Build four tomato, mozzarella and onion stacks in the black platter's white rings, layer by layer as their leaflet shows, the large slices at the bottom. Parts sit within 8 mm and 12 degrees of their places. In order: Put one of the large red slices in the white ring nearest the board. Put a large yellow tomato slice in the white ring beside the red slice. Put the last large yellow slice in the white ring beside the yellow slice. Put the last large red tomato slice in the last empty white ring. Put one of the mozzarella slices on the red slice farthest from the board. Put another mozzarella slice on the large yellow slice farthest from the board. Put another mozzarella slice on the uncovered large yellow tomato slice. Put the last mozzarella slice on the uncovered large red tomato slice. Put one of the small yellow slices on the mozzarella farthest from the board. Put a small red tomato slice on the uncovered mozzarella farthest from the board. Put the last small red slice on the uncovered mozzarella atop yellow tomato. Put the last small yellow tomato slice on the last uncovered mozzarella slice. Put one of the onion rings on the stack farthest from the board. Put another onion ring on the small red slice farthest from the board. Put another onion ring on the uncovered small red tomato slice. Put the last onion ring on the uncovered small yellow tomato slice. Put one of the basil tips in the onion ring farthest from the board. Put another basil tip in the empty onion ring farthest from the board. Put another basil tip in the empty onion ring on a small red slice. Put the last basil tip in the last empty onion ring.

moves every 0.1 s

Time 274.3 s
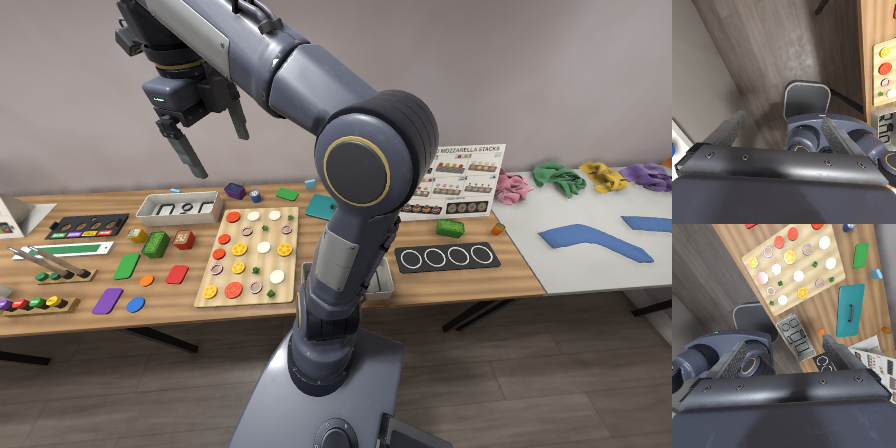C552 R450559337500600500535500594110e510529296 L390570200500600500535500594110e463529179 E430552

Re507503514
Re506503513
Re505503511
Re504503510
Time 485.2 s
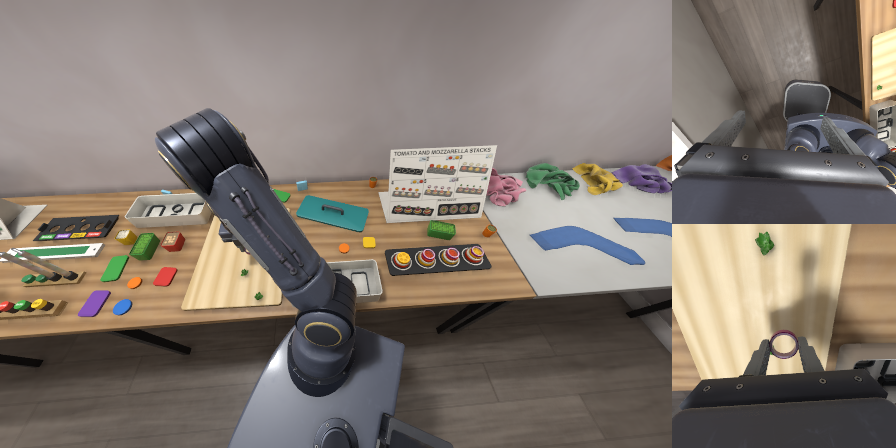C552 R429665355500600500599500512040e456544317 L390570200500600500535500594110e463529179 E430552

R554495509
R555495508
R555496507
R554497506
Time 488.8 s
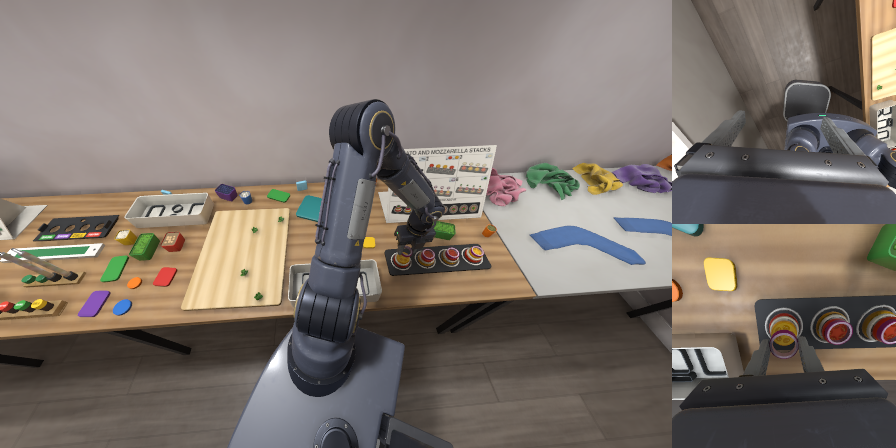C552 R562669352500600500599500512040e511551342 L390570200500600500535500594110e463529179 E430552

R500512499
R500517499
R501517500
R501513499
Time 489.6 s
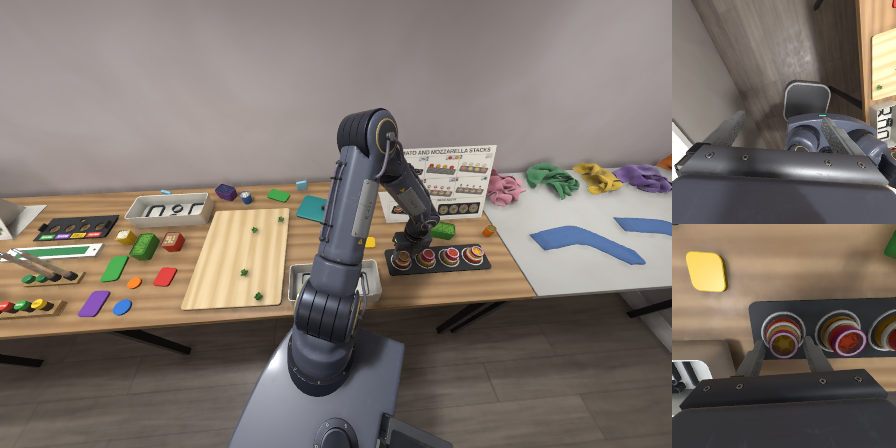C552 R562678352500600499599500512055e515557347 L390570200500600500535500594110e463529179 E430552

hold
hold
R498490500
R495481502501500500485
R486477509
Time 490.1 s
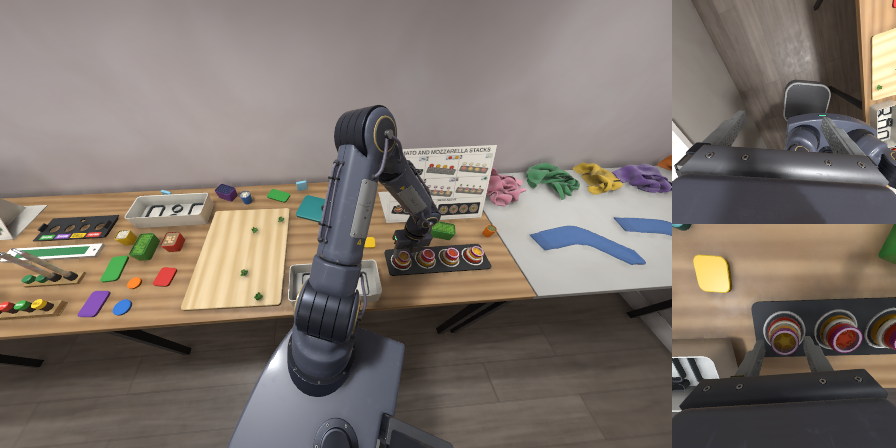C552 R561674352500600500599500512055e513554345 L390570200500600500535500594110e463529179 E430552

R475477516500500500500e476483488
R464481523
R458486526
R454489527
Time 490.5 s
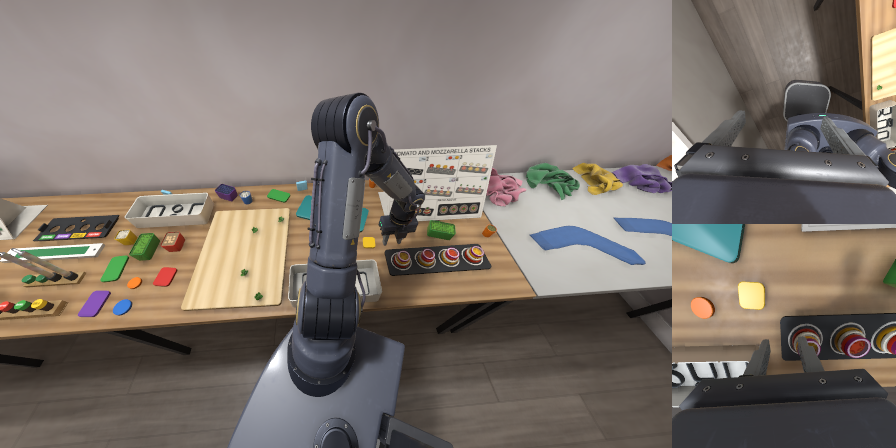C552 R547666362500600500599500512040e503547339 L390570200500600500535500594110e463529179 E430552

R453492526
R454494524
R452495524
R451496524
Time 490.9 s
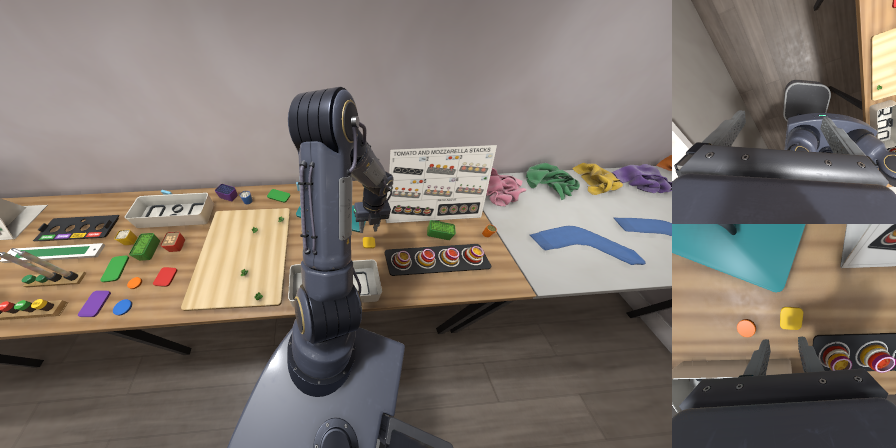C552 R530663372500600500599500512040e494544336 L390570200500600500535500594110e463529179 E430552

R452498523
R451499521e476504502
R451499520
R451499519
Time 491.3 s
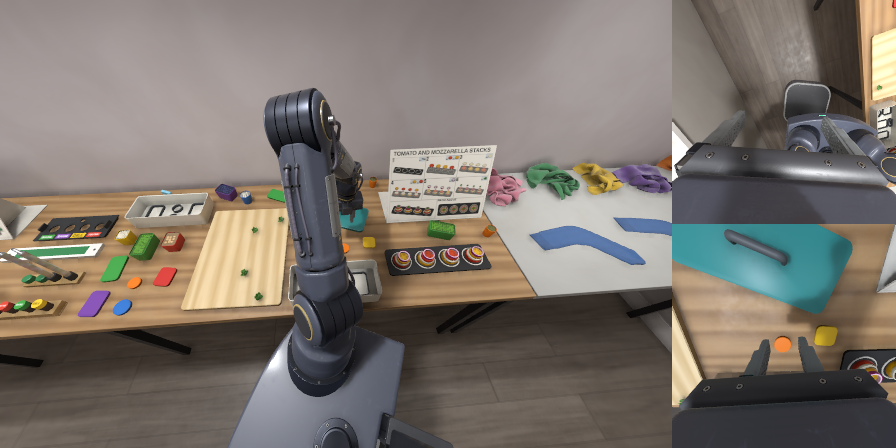C552 R506662383500600500599500512040e485545336 L390570200500600500535500594110e463529179 E430552

R449500519
R449501518
R449502516
R450502514
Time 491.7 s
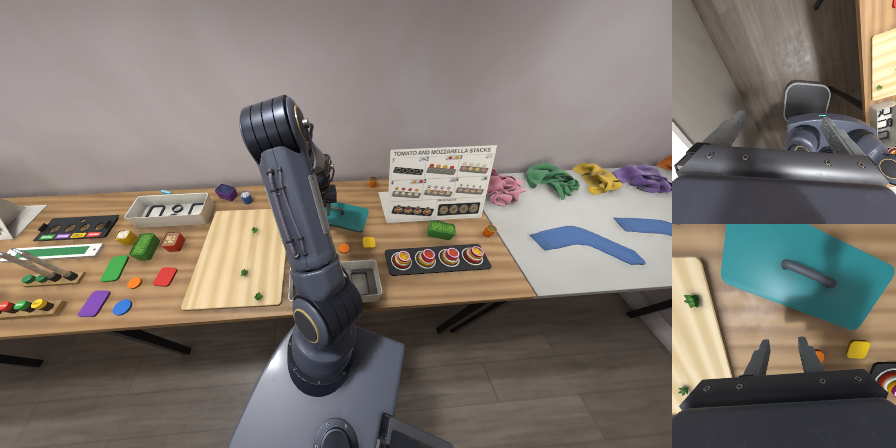C552 R484663391500600500599500512040e474548337 L390570200500600500535500594110e463529179 E430552

R449503514
R449505513
R449507511500500500500
R448510510e469521503
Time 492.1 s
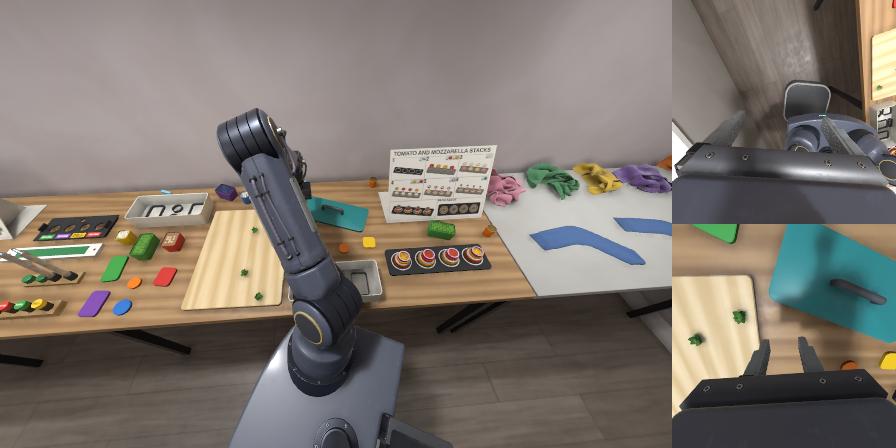C552 R461666397500600500599500512040e462555339 L390570200500600500535500594110e463529179 E430552

R452513509e471523503
R460518507e476524505
R470522505e482523506
R485521503e489518507
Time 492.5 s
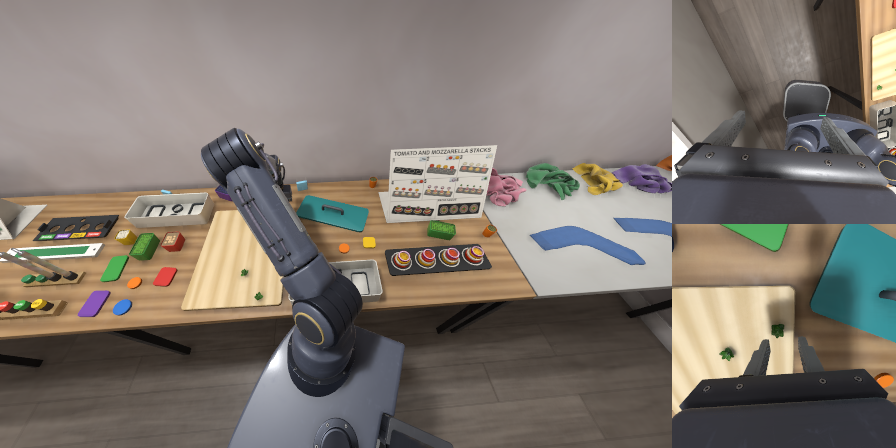C552 R444673401500600500599500512040e452565341 L390570200500600500535500594110e463529179 E430552

R494518500e494513506
R500509499e498506503
R501502499
hold
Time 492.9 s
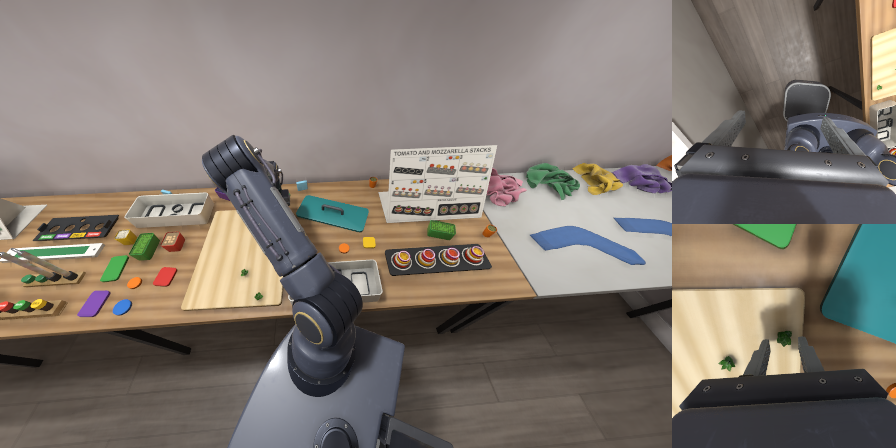C552 R442678401500600500599500512040e450568342 L390570200500600500535500594110e463529179 E430552

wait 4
R502499499
hold
hold
hold
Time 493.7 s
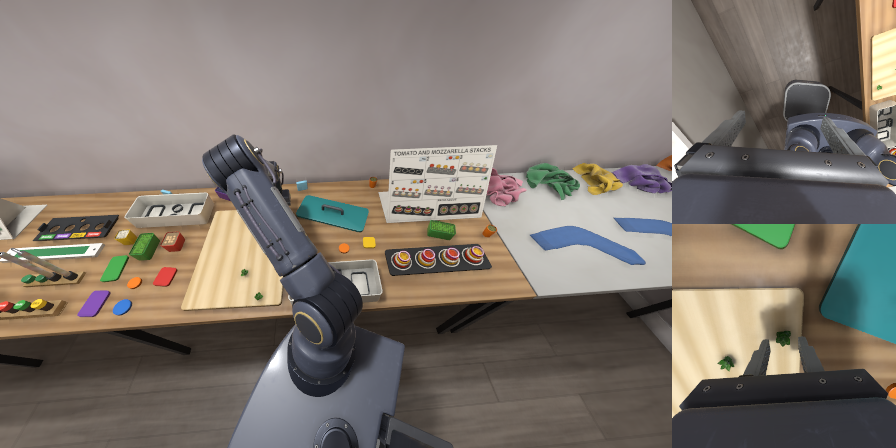C552 R443678401500600500599500512040e450568342 L390570200500600500535500594110e463529179 E430552

R500504500500500500497
R500509500
R500509500
R500506499500500500497
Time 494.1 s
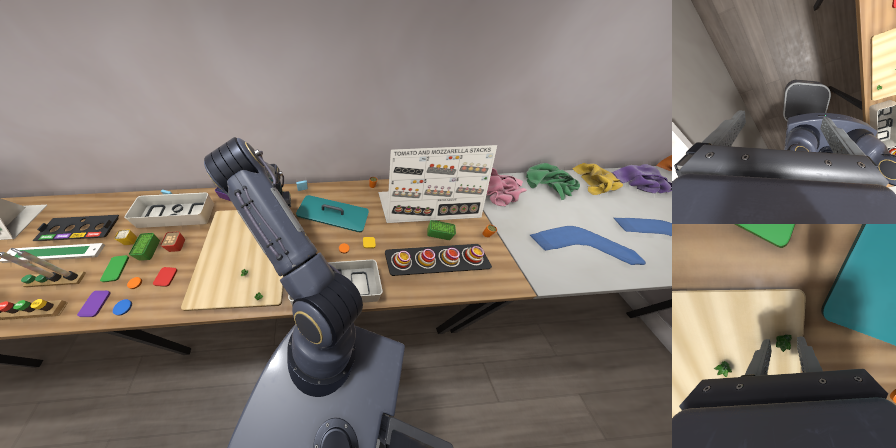C552 R443682401500600500599500512034e450570343 L390570200500600500535500594110e463529179 E430552

hold
R500500499500500500497
hold
R501499499500500500497
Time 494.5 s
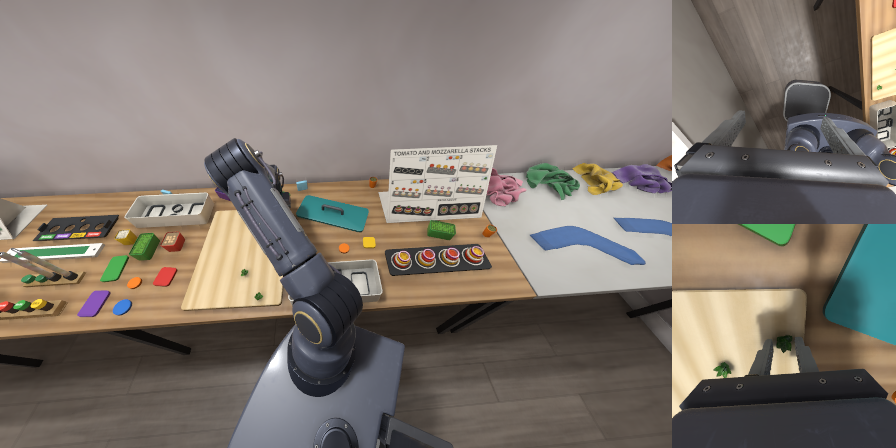C552 R442682401500600500599500512028e450571344 L390570200500600500535500594110e463529179 E430552

hold
R501498499501500501497
hold
R500499499500500500500
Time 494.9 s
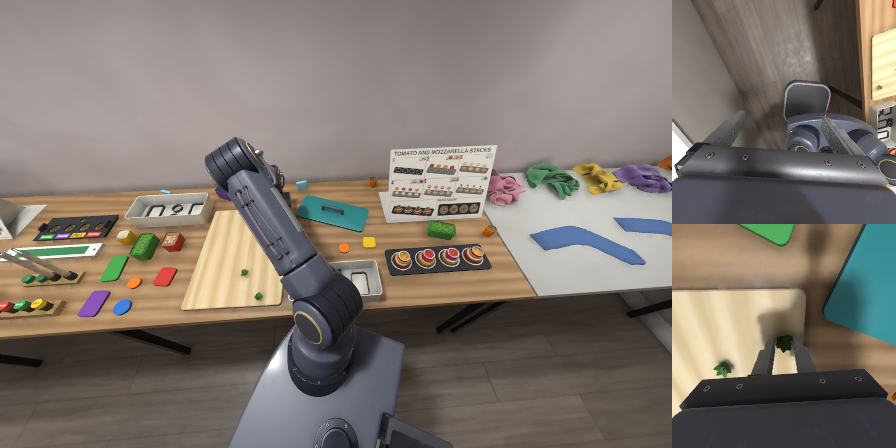C552 R443682401500600500599500512027e450570344 L390570200500600500535500594110e463529179 E430552

hold
hold
hold
R502490499
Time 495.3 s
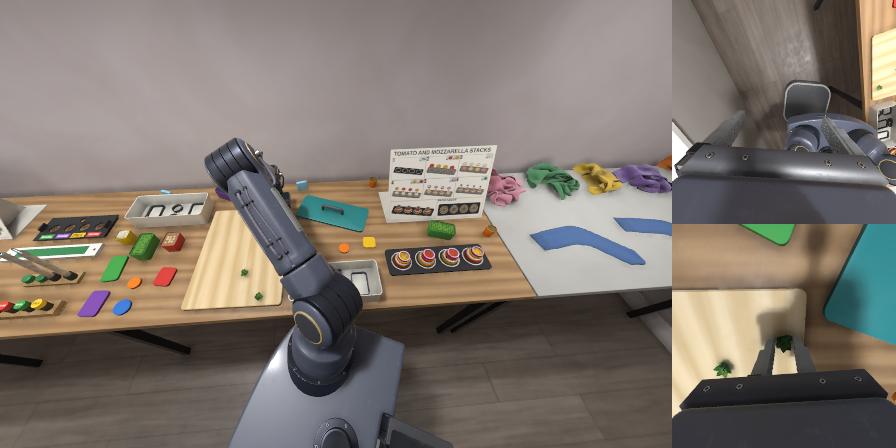C552 R443682401500600500599500512027e450571344 L390570200500600500535500594110e463529179 E430552

R505480499
R516474496
R528474493
R540477490500501500500
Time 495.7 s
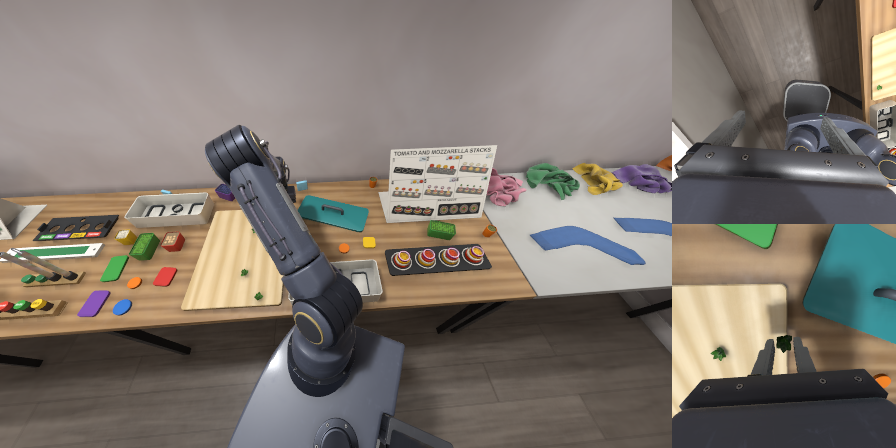C552 R451672399500600500599500512027e455563341 L390570200500600500535500594110e463529179 E430552

R548482488
R551487487500501500500
R552489488e524483497
R553491487500501500500
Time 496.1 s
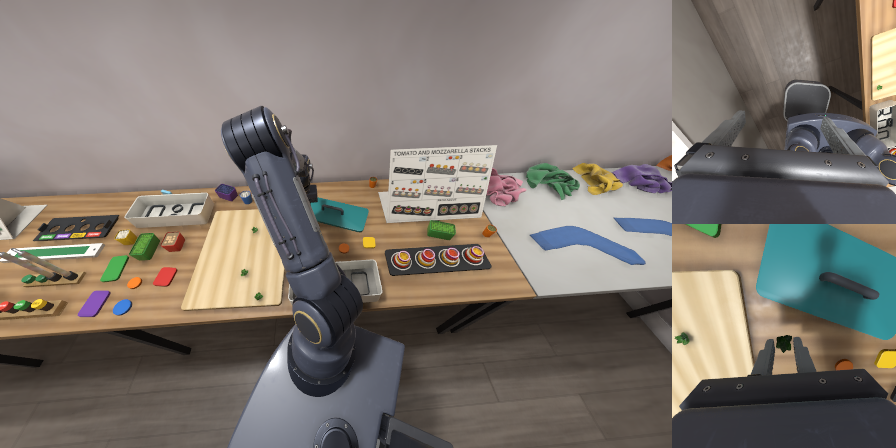C552 R473666394500600500599500510027e466553339 L390570200500600500535500594110e463529179 E430552

R554492487
R554494487499501500500
R553494488
R552495488500501499500
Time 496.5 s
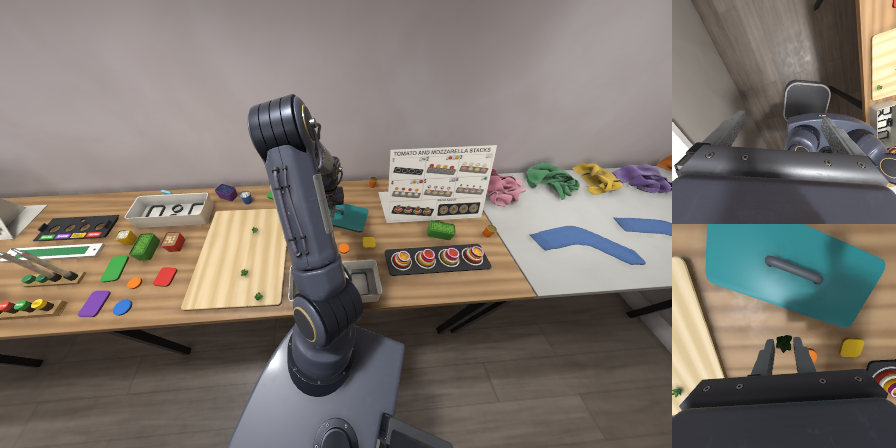C552 R496664389499600500600501509027e478548338 L390570200500600500535500594110e463529179 E430552

R553495487
R553496487500501500500
R553496487
R554497487500501500500
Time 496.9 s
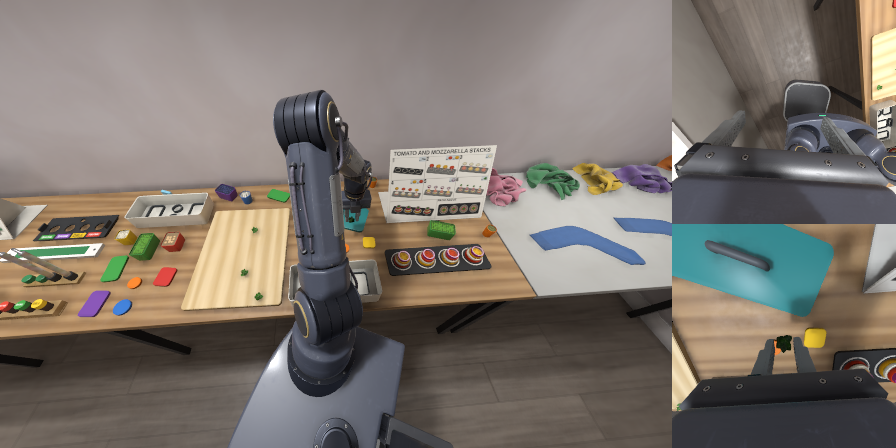C552 R518663383499600500600501508027e489546339 L390570200500600500535500594110e463529179 E430552

R553497487
R553497487500501500500
R553497488e516508509
R553498488500501499500
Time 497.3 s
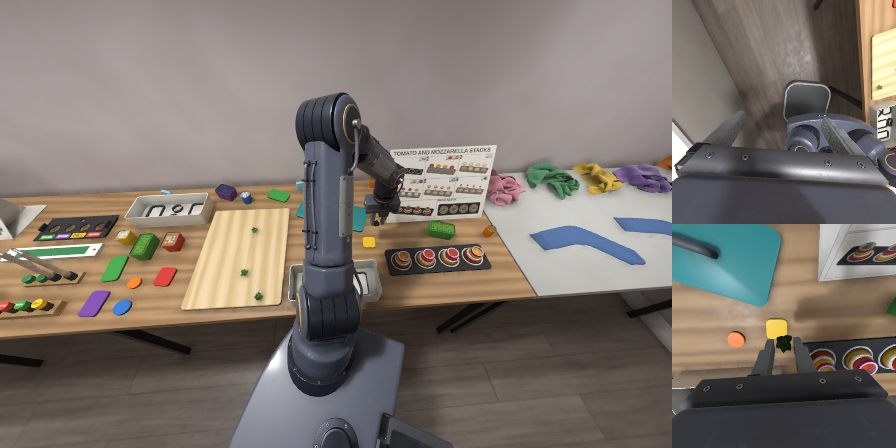C552 R541662378499600500600501507027e497548341 L390570200500600500535500594110e463529179 E430552

R553499488500501499500
R554498487
R553498487500501500500
R553499487500502500500
